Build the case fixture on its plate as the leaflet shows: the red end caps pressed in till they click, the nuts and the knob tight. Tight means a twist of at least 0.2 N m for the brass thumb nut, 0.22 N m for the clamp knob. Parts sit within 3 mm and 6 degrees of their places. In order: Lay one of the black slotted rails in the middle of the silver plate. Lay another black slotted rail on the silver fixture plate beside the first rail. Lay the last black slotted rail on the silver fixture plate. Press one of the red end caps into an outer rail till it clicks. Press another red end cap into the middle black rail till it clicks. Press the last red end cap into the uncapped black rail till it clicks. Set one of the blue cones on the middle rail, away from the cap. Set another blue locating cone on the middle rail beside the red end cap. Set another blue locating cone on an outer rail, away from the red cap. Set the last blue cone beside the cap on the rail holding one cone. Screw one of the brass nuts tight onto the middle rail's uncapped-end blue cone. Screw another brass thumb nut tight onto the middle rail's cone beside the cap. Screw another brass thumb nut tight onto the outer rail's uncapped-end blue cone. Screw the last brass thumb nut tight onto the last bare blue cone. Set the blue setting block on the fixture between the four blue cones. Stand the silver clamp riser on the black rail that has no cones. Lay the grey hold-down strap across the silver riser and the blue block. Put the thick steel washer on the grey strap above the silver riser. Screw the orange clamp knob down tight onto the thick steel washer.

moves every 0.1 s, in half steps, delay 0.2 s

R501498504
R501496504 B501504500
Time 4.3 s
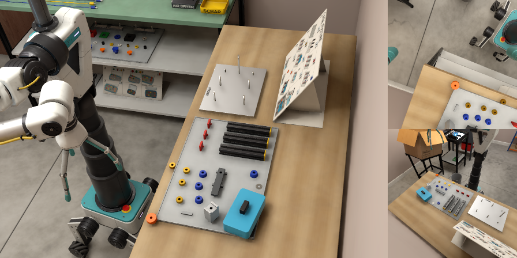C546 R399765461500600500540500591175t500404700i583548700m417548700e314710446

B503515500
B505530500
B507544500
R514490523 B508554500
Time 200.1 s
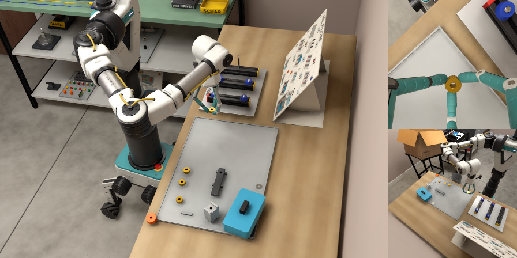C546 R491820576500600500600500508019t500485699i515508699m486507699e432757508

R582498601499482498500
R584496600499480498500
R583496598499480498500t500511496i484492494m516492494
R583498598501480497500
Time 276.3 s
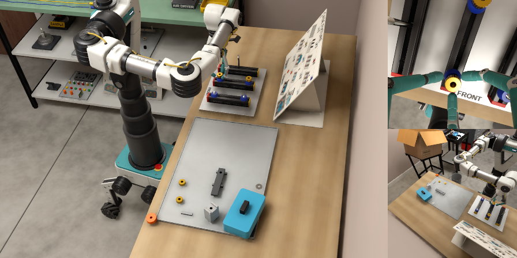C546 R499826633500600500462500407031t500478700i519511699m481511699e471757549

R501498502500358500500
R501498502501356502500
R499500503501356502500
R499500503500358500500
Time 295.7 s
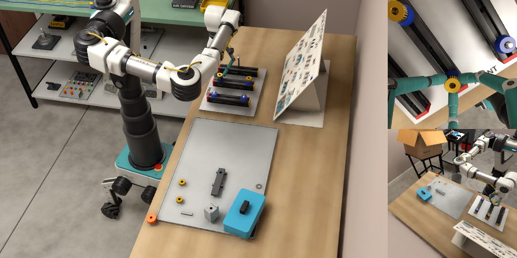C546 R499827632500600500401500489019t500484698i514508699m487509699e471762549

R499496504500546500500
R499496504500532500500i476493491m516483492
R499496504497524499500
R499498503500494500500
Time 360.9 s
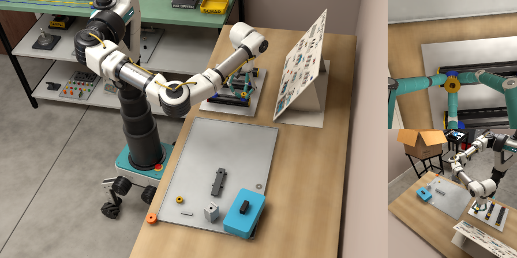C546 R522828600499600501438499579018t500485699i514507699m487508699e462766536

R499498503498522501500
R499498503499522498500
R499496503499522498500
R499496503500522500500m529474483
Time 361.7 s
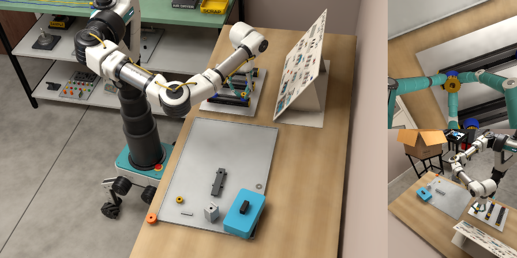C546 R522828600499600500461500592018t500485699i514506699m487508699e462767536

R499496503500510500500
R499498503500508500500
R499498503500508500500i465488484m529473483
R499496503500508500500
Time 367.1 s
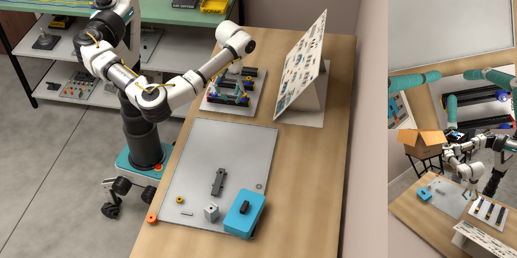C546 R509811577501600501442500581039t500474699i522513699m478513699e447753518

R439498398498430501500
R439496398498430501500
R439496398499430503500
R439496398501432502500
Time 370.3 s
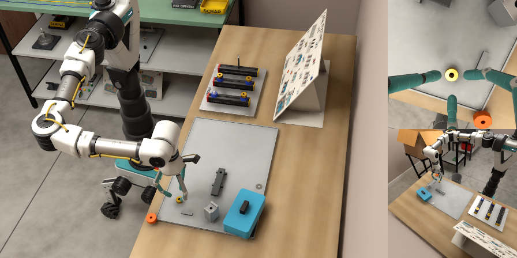C546 R457831485500600500456500410039t500474699i522513699m478513699e369754497

hold
R499512504
R499526504
R498536505
R499536504
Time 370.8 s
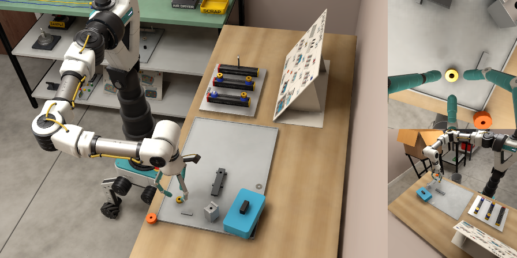C546 R457831485500600500456500410039t500474699i522513699m478513699e369754497

R498530505
R499522503
hold
R499504503
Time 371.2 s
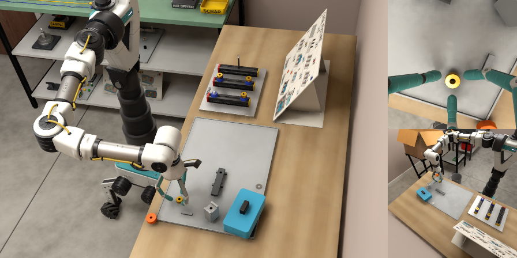C546 R457838486500600500456500410039t500474699i522513699m478513699e369755497

hold
hold
hold
hold
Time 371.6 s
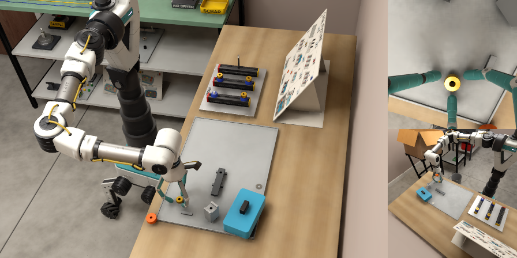C546 R457840486500600500456500410039t500474699i522513699m478513699e369756497

hold
R499496503
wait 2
R499496503t500505500i496498500m504498500
Rt500510500i491495500m509495500
Rt500511500i490495500m510495500
Rt500501500i498499500m502499500
Rt500504498i493496497m506497497
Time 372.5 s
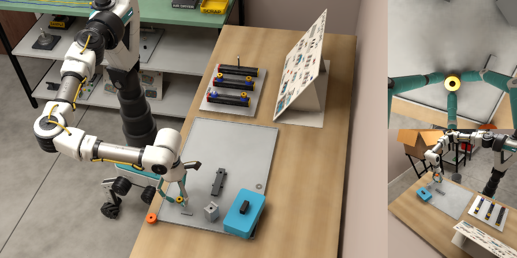C546 R457840485500600500456500410025t500481699i517510699m483509699e369756497

Rt500509496i488492495m511493495
Ri487492495m512493495
R499496503t500510497m512493496
hold
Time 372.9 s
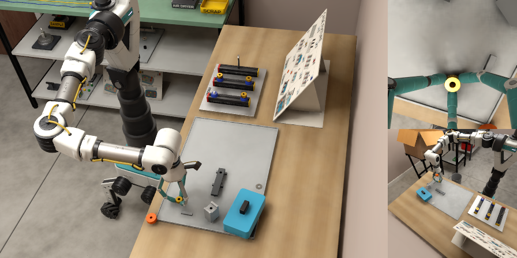C546 R457840485500600500456500410020t500484698i514508698m486508698e369756497

hold
R499478503t500509498
R499456504500498500500i487493496
R503426514500494500500
R508406529500484500500
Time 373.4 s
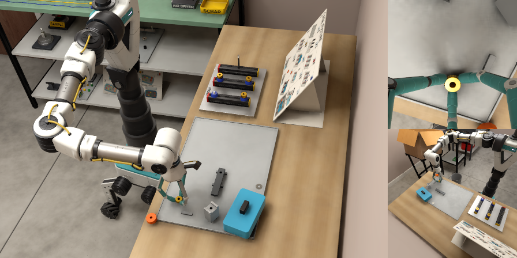C546 R457838485500600500456500410019t500484698i514508698m486508698e369756497

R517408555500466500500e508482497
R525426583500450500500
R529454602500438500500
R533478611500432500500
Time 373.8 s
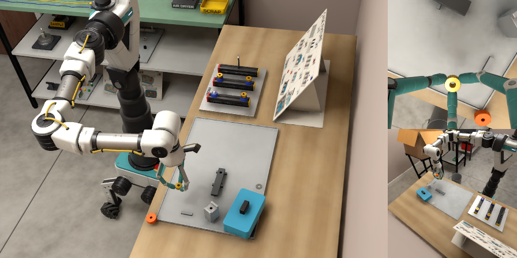C546 R459823491501600500469500405019t500484698i514509699m486508698e369753497

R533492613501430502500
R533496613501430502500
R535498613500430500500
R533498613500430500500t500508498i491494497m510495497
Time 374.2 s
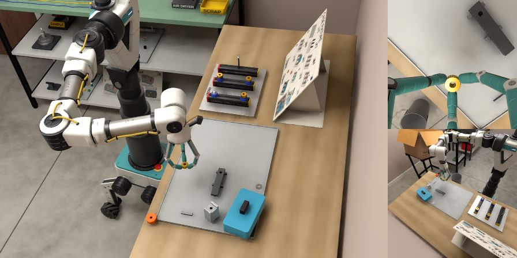C546 R465820510500600500509500400019t500484698i514509699m486508698e376753496

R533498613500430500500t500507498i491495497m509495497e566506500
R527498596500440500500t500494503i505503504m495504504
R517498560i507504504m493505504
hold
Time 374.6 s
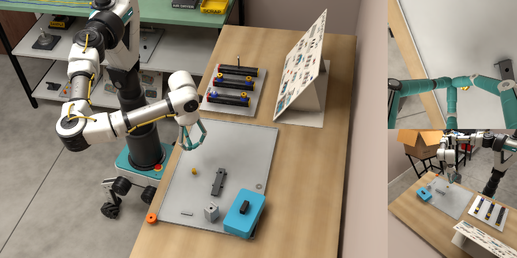C546 R471820529500600499550499413000t500493696i504502696m495502696e388755496

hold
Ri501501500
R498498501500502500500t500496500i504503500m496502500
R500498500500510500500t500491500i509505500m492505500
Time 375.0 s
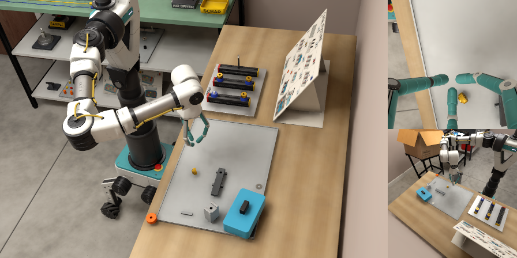C546 R472820534500600499559499419013t500487699i511506700m489507699e393755496

R499498496500522500500t500486500i513507500m488507500
R499496490500538500500t500486500i512507500m488507500
R497496484500552500500i508505500
R495496480500560500500
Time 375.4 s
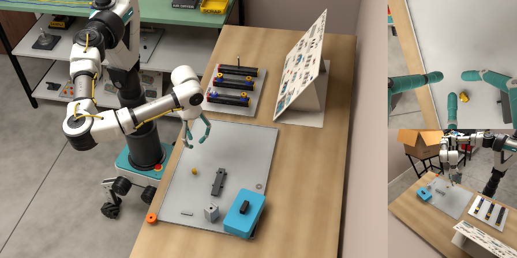C546 R472820534500600500552500415036t500475699i521512700m479512700e393755496

R497498480500564500500
R497498480499566498500
R497498480499566498500
R497498480500566500500
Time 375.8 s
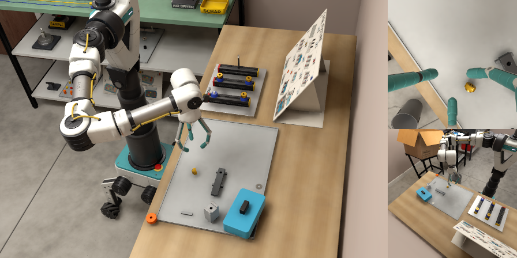C546 R472820530500600500518500402050t500469699i527516700m473515700e391755496

R497496480500566500500
R497498480500566500500
R495498480500566500500
R495498480500566500500
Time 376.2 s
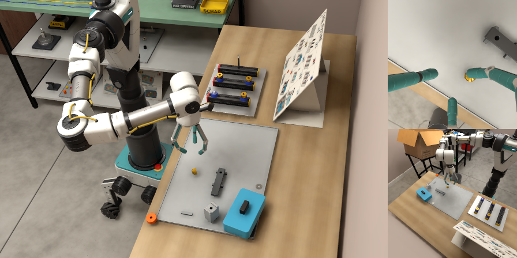C546 R472820526500600500477500403050t500469699i527516700m473515700e389755496

R497496480500568500500e485492499
R497498478500568500500
R497498478500566500500
R495502480500566500500
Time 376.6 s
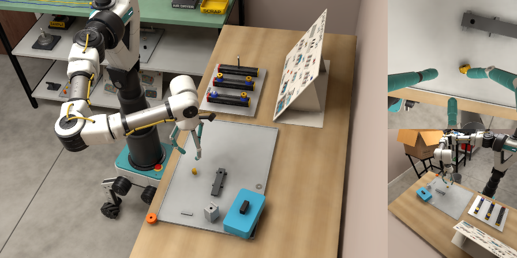C546 R471820522500600500440500420050t500469699i527516700m473515700e387755496

R497506480500564500500
R498514482500562500500
R497520484498556501500
R496526489498540501500
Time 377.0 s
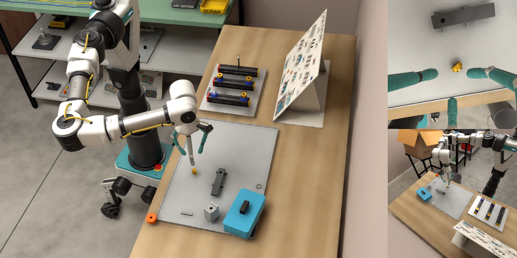C546 R471821517500600500414500450050t500469699i527516700m473515700e385755496

R498526494500526500500
R499516498
hold
hold
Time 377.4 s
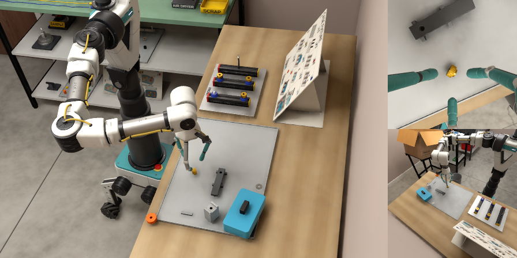C546 R470825515500600500404500472050t500469699i527516700m473515700e384756496

hold
Rt500510501i494496500m506497500
Rt500517497
Rt500520495i495497500
Rt500520494
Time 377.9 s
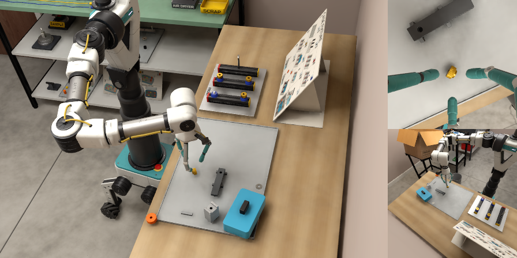C546 R470826515500600500404500472042t500474700i524514700m476514700e384756496

Rt500519493
Rt500518492
Rt500518491
Rt500517490
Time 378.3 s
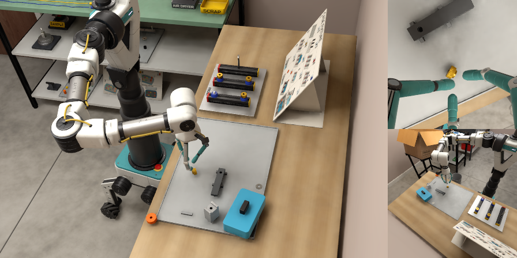C546 R470826515500600500404500472020t500501691i521512700m479512699e384756496

Rt500517489
Rt500516489
Rt500515488
Rt500514488
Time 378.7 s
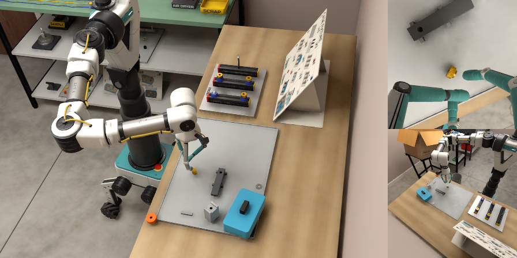C546 R470826515500600500404500472035t500523678i521512700m479512699e384756496

Rt500513489
R499498504498500501500t500511491
R501500504498500505500t500510493
R506504506496500514500t500509493
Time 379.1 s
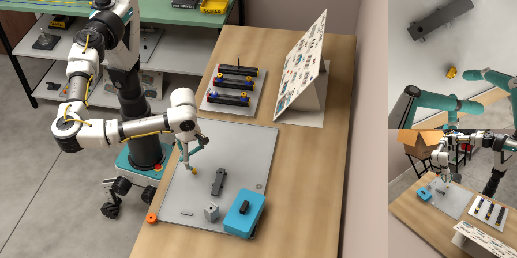C546 R470826515500600500404500472047t500541663i521512700m479512699e384756496

R513510506492500526500t500507494
R520514510489500536500
R523516511487500541500
R523518511486500545500e624498522
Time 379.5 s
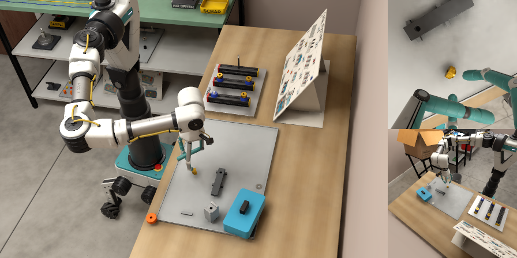C546 R471827515490599498404490472055t500552655i521512700m479512699e390757496

R521520512485500548500e627488530
R523520511485500548500e630476537
R523524511485500548500e624476546
R520524510484500546500e620480553
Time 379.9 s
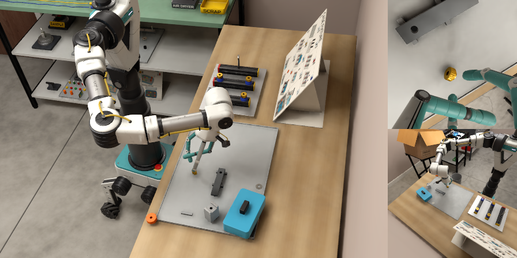C546 R473831516463592490411462474055t500553654i521512700m479512699e411758500

R515526507487500541500e608488555
R508530506489500536500e588496552
R499534503492500524500e560500538
R492534501495500515500e534498524
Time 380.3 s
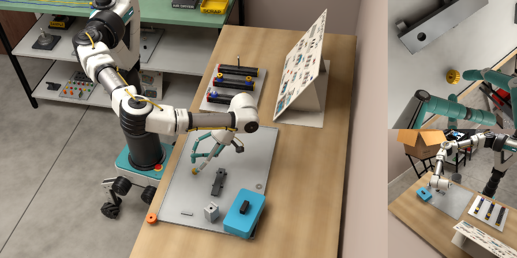C546 R475835517439578483425437479055t500553654i521512700m479512699e433754509

R487526498e514496510
R487518498e501494502
R491508499
hold
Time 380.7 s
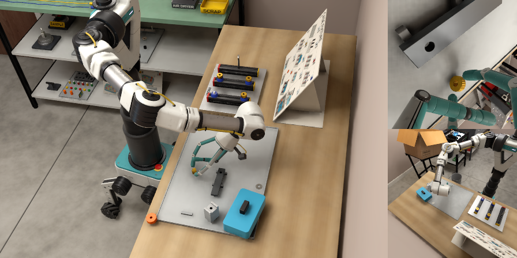C546 R474840516432571481432430481055t500553654i521512700m479512699e442754514

hold
hold
Ri494497500m506496500
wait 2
Ri495497499
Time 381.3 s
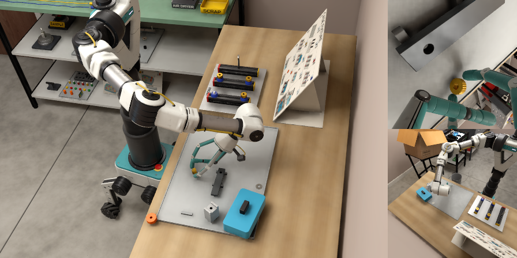C546 R473841516432571481431430481054t500553654i520512700m480512699e442753514

Ri493496498m503498499
Ri491495497m505498499
Ri489495497m506497499
Ri488495496m508497498
Ri488497497m510497498
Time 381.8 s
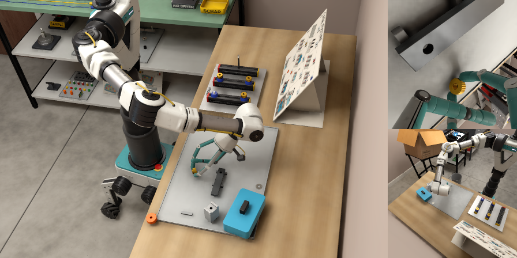C546 R473841516432571481431430481048t500553654i517509700m483509700e442753514

Rm512498497
hold
hold
R499482503e500482500
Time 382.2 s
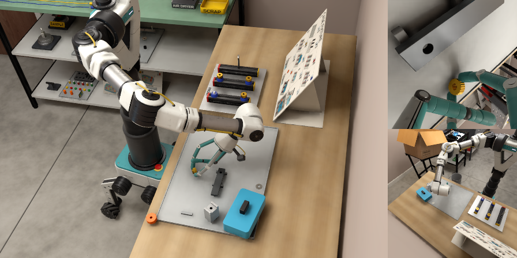C546 R473841516432571481431430481047t500553654i516508699m483509700e442753514

R497468503499500496500e499468496
R494462502504500486500e469456479
R490468501508500474500
R485476499512500462500
